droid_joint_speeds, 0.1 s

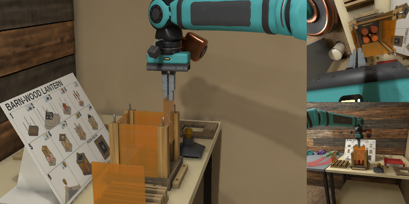R joints 23 0 92 0 88 57, 607 -233 241, 0 0 -100, 99 17 0, 3. Camera 160 847 518, 40 -88 -24, -91 -41 -2

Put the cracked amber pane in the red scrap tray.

[-0.01, 0.04, -0.34, 0.00, 0.31, 0.01, 1.00]
